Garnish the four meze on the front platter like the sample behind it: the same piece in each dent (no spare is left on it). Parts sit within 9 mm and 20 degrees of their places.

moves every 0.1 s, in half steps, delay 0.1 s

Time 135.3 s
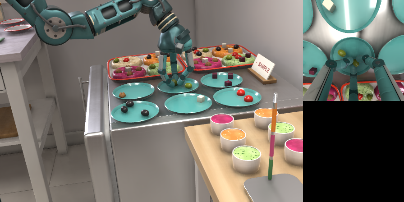C524 R511592489500600500409500541014t500490652i516509653m484509653e435542470

R502470500500502500500t500497500i503502500m497501500
R502462500500506500500t500491501i505503500m495503500
R502466498500510500500i503502500m497502500
R505472497500518500500t500493500i500500499m500500499
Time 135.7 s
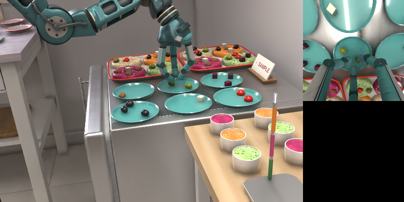C524 R511585489500600500411500545026t500482653i520511653m481511653e436541470

R507478495500526500500i498499500
R509486496500532500500
R509494496500534500500
R509498496500534500500
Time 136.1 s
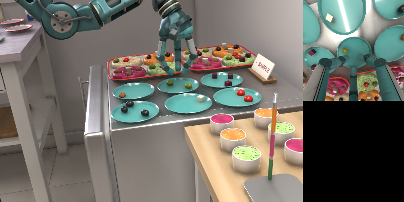C524 R513582488500600500422500563025t500479652i518510653m482511652e440538472

R509498494500534502500
R509498494500534502500
R509500494498536500500
R509502494498536500500
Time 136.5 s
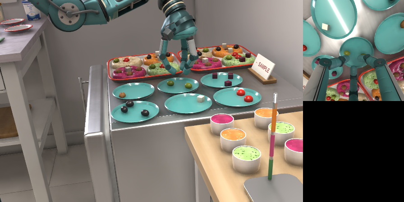C524 R515582486500600500441500581025t500479652i518510653m482511652e444534474

R509500496500534500500
R509498496500534500500
R509500494500534500500
R509500494500534500500
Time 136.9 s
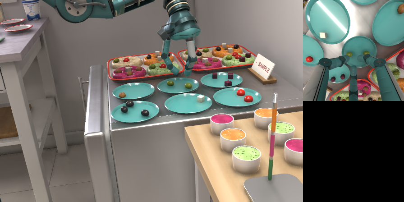C524 R517582485500600500463500593025t500479652i518510653m482511652e450528476

R509502494500534500500
R507504495500532500500
R507506495500528500500
R505508497500522500500
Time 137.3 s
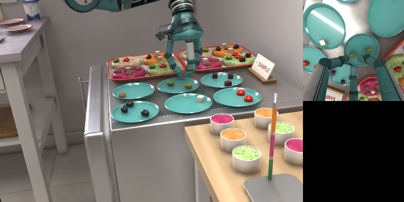C524 R518583484500600500486500599025t500479652i518510653m482511652e455523477

R504510499500514500500
hold
R500502500500502500500
hold
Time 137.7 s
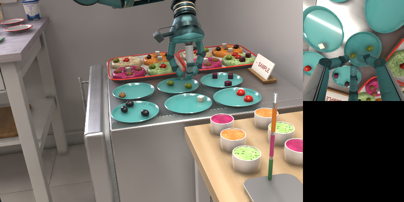C524 R519584484500600500492500600025t500479652i518510653m482511652e456520477

hold
R502520500500502500500
R504540501500506500500
R502540500
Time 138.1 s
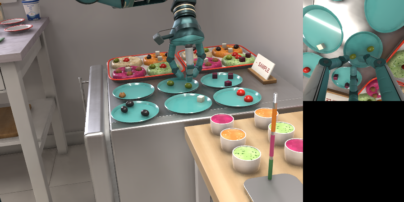C524 R519588484500600500495500600025t500479652i518510653m482511652e458518478

R502526500
R500512500
hold
hold
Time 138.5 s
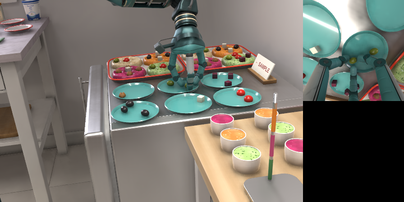C524 R519592484500600500495500600025t500479652i518510653m482511652e460515478

hold
Rt500502500i497498499m502499500
Rt500504500i495497499m504498500
Rt500504500
Rt500504500i496498500m504498500
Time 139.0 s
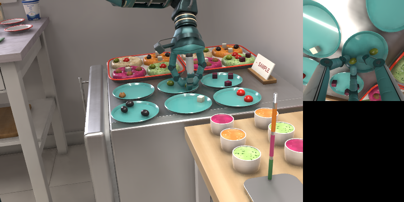C524 R519592484500600500495500600018t500482652i514508652m484509652e460515478

Rt500504500i497498500m504498500
Rt500501499i499499499m501499499
R500498500t500502499i496498498m504498498
R500486500t500502498
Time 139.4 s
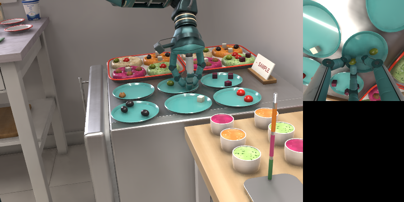C524 R519592484500600500495500600016t500483652i513508652m485508652e459515478

R500474502
R494466509500496500500
R486466518500490500500
R477470532500480500500
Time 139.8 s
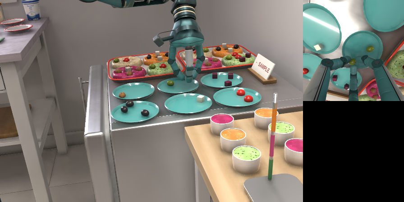C524 R518585486500600500492500600016t500483652i513508652m486508652e456520478

R471478545500470502500
R465488554500466502500
R464494558500464500500
R462496558500462500500
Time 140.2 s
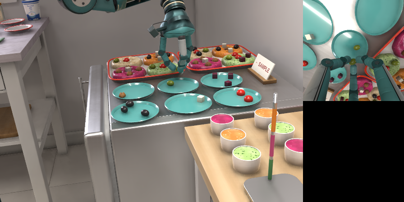C524 R511582497500600500469500595016t500483652i513508652m486508652e448527482

R462498560500462500500
R462500560502462500500
R462500560502462500500
R462500558500462500500
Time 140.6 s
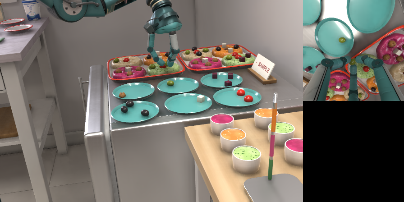C524 R503582509500600500444500583016t500483652i513508652m486508652e440532486

R462500558500462500500
R464500560500462500500
R462500560500462500500
R462500560502462500500
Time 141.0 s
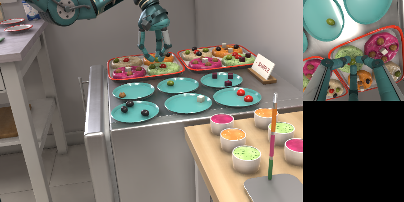C524 R495582522500600500423500564016t500483652i513508652m486508652e433534489

R462500558502464500500
R462500558502464500500
R462500560500462500500
R462500560500462500500
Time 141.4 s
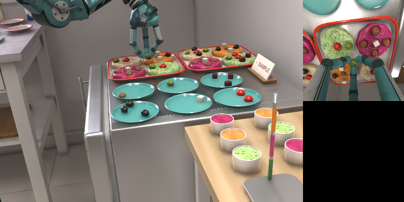C524 R487582534500600500408500540016t500483652i513508652m486508652e428536492

R464500558502462500500
R465502554502466500500
R468502547500470500500
R477502536500478500500
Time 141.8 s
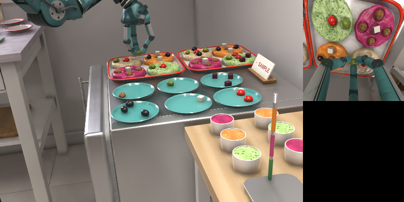C524 R480582546500600500401500516015t500483652i513507652m486508652e424535496

R485502524502486500500
R494502511502492500500
hold
hold
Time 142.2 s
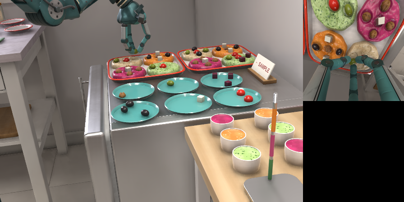C524 R478582549500600500400500509015t500483652i513507652m486508652e423535497

R498514498
R498528498
R498528498
R500518500
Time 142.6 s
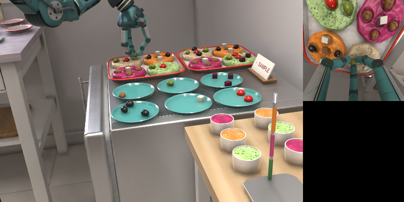C524 R477587549500600500400500509015t500483652i513507652m486508652e423536496

hold
R500502500
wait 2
R500502500498500500500t500501500i499499499m501499499
Rt500499500i499500500m501500500
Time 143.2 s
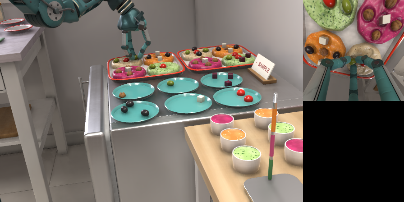C524 R477588549500600500400500509015t500483652i513507652m486508652e423536496

Ri501501500m499501500
R500498500t500498500i502501500m498501500
R500484500t500498500i502501500m498501500
R501470496i503501500m498501500
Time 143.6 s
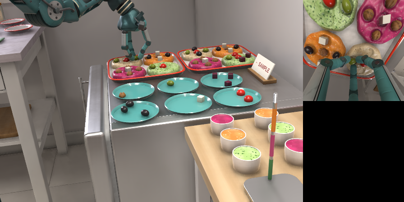C524 R477588549500600500400500509018t500482652i514508652m484509652e423536496

R503470486500506500500i503502500m498501500
R504482470500512500500t500499500
R506490448500520500500
R508494428500526500500
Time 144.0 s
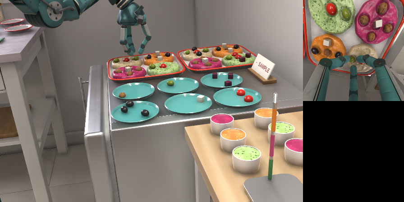C524 R478583545500600500401500514023t500480652i517510652m483510652e423538493

R509496412500532500500i501501500
R510498406500536500500
R511500404500536502500
R511500404498536502500
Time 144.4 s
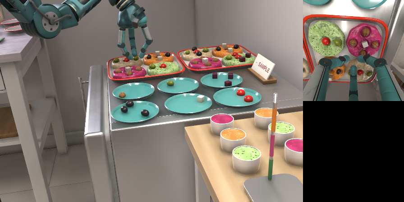C524 R480582526500600501407500538024t500480652i518510652m482510652e422543484

R511500404498536500500
R511500404498536500500
R511500404500536500500
R510500406500536500500
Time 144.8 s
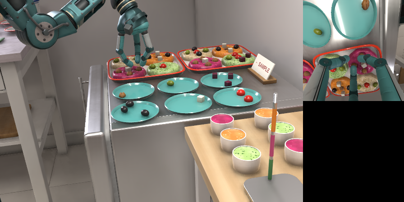C524 R482582506500600500421500561025t500480652i518510652m482510652e421547475

R511500404498536500500
R511500404498536502500
R510500406498536502500
R510500406498536500500
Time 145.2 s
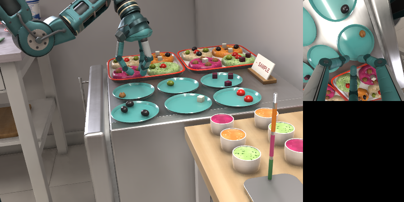C524 R484582486500600500440499580025t500480652i518510652m482510652e421549467

R511500404500536500500
R511500404500536500500
R511502404498536500500
R510502406498536500500
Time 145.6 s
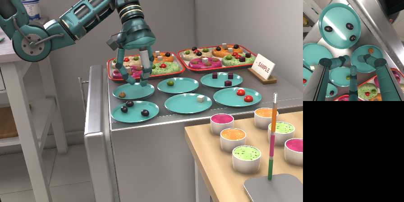C524 R487582465500600501463499593025t500480652i518510652m482510652e423549461

R509504412498534500500
R509506422500530500500
R507510442500522500500
R505510464498514500500
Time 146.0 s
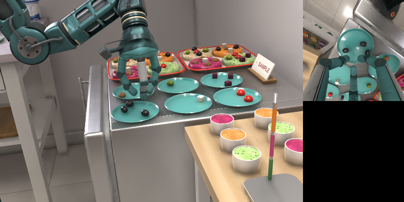C524 R489583448500600501486499599025t500480652i518510652m482510652e425549455

R501506484
R501502496
hold
hold
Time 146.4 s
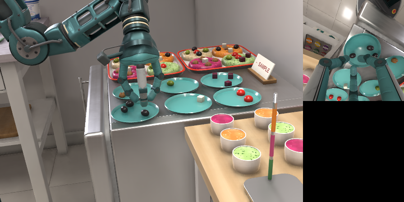C524 R489584444500600500490500599025t500480652i518510652m482510652e425549455

R502520500
R502540498
R500540500
R500526500
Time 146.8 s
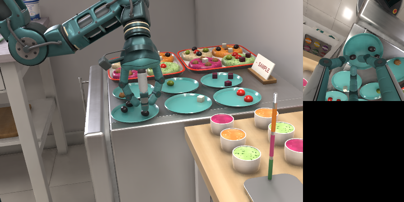C524 R489589444500600500490500599025t500480652i518510652m482510652e424549455

R500514500
R500504500500500500500
R500500500
hold
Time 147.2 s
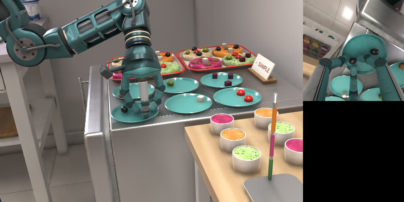C524 R489592444500600500490500599025t500480652i518510652m482510652e423549455

Rt500502500i499499500m502499500
Rt500504500i497498500m504498500
hold
Rt500504500i497498500m504498500
Rt500504500i496498500m504498500
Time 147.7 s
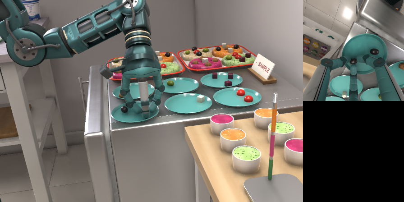C524 R489592444500600500490500599018t500483652i516509652m485509652e424549455

Rt500500499i499500500m501499499
Rt500502499i496498498m504498498
Rm504498497
R500498500t500504499m505497498
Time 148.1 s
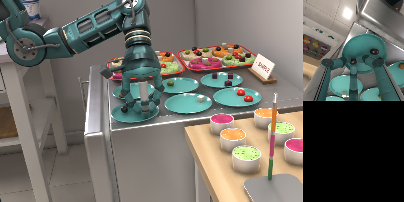C524 R489592444500600500490500599016t500484652i515508652m486508652e424549455

R500486500
R500472500
R498464508500496500500t500503499i496498498
R497466518500488502500
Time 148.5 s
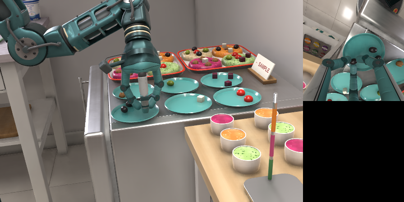C524 R489587445500600500489500599016t500484652i515509652m487508652e424549455

R493472533500478502500
R491478545500472500500
R490486553500468500500
R489492557502464500500
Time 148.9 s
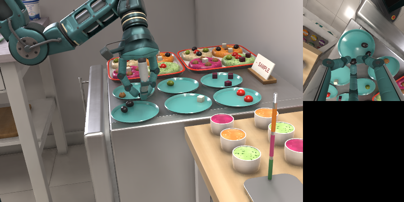C524 R488582453500600499470501595016t500484652i515508652m487508652e423549458

R488498559502462500500
R488500559500462500500
R488500559500464500500
R488500559502464500500
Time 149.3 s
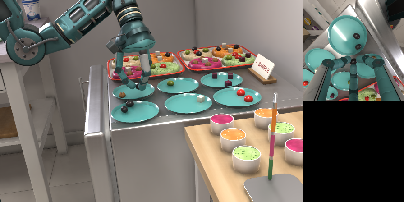C524 R485582466500600499445500584016t500484652i515508652m487508652e419551461

R489500557502464500500
R489500557500462500500
R488500559500462500500
R488500559502462500500
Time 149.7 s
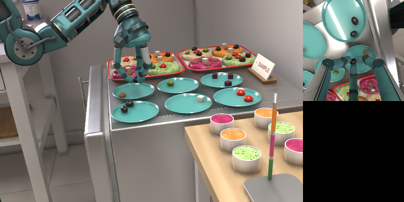C524 R483582478500600499424500565016t500484652i515508652m487508652e416551463

R488500559502464500500
R489500557500464500500
R488500559500464500500
R488500559502462500500
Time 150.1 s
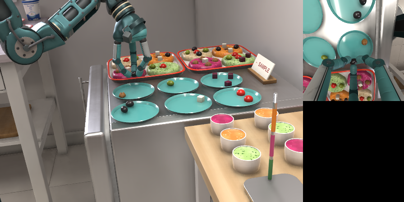C524 R480582491500600499410500543016t500484652i515508652m487508652e414551466

R488500559502462500500
R489500557502464500500
R489500557502464500500
R488500559502462500500
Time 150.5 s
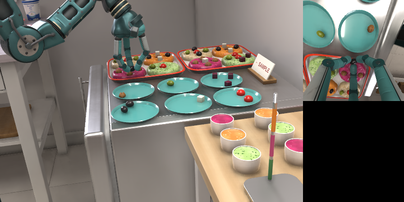C524 R478582503499600500401499517016t500484652i515508652m487508652e414551469

R488500559500462498500
R488498559500464498500
R489498557502464500500
R489500557502462500500
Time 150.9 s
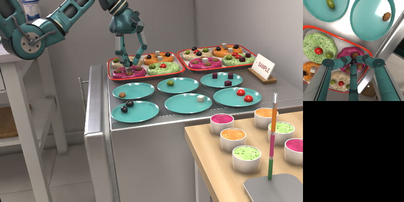C524 R475582516500600500401500489016t500484652i515508652m487508652e414550472

R489500557500462500500
R488500559500464500500
R490500559502464500500
R489500557502464500500
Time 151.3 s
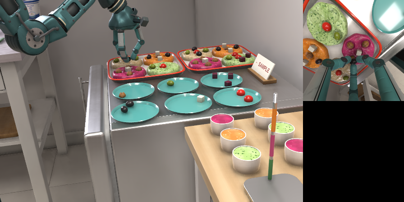C524 R473582528500600500407500463016t500484652i515508652m487508652e415548476

R490500553502466500500
R491502547500470500500
R493502535500478500500
R495502524502486500500
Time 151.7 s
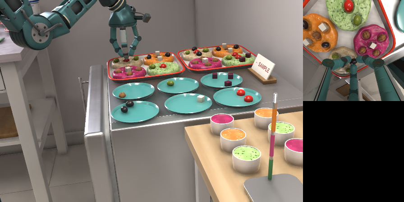C524 R471582538500600499418500443016t500484652i515508652m487508652e417546481

R498502510502492500500
R500500502
hold
hold
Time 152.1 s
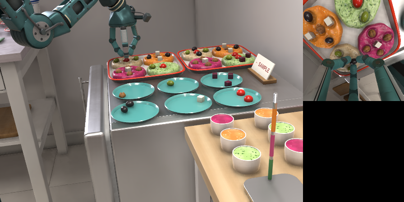C524 R471582540500600500420500440016t500484652i515508652m487508652e417546481

R500514500
R502528500
R500528500
R500518500
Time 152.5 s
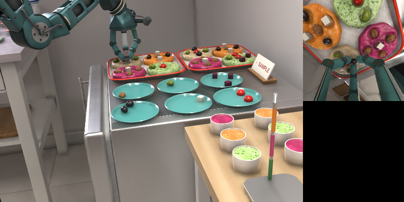C524 R471587540500600500420500441016t500484652i515508652m487508652e416547480

R500510500i497497499m504497498
hold
hold
hold
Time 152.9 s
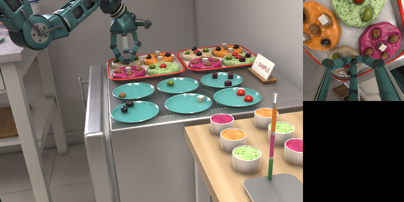C524 R471588540500600500420500441016t500484652i515509652m487508652e416547480

Rt500502499i498499499m502499499
R500502500t500501500i500500499m501500500
Rt500499500i501501500m499501500
R500498500t500498500i502501500m498501500
R500484498t500497500i502501500m498501500
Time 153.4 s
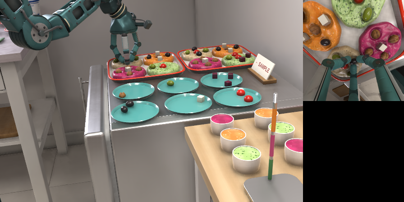C524 R471588540500600500420500441018t500483653i516509652m485508653e416547480

R499470496t500497500i503502500m498501500
R501472484500504500500t500497500i501501500m497502500
R503482466500510500500m498501500
R502490437500518500500
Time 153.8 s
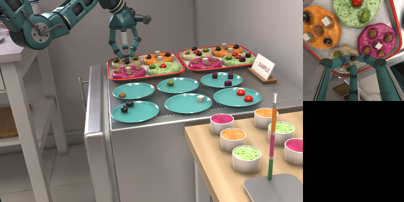C524 R471583538500600500418500442024t500480653i518510652m483510653e416547479

R505494413500524500500
R506496395500528500500
R506498387498530500500
R506498385498532502500
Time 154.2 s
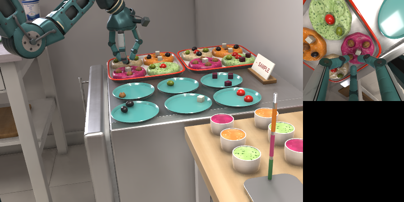C524 R472582519500600501409501458025t500479653i518510652m482510653e411551468

R506500387498532502500
R506500387498532500500
R506500387498530500500
R506500387500530500500
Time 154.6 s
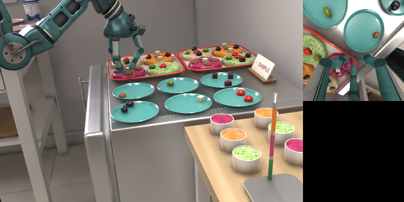C524 R473582495500600500402500480025t500479653i518510652m482510653e405554459

R506502385500530500500
R506502385498532500500
R508502387498532500500
R506504397498528500500
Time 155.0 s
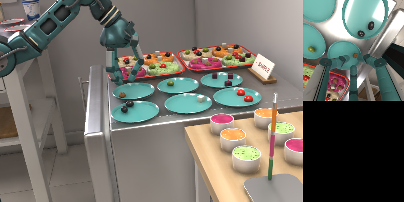C524 R474582470500600501400500503025t500479653i518510652m482510653e400555453

R506506409498524502500
R503510431498520502500
R503510456498512500500
R502508480498506500500
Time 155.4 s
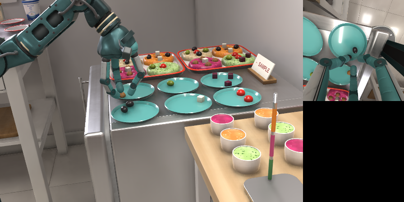C524 R475584453499600501402499519025t500479653i518510652m482510653e399555452

R501502494
hold
hold
R500524500
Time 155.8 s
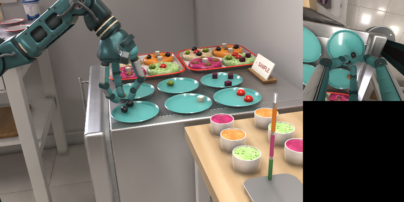C524 R476584451500600500402500521025t500479653i518510652m482510653e399555452

R500544498
R500542498
R500526500
R500512500
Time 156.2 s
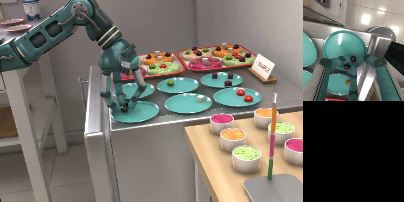C524 R476591451500600500402500521025t500479653i518510652m482510653e396555451

hold
hold
R500500500t500503500i498499500m503498500
Rt500505500i496498500m505497500
Rt500505500i496498500
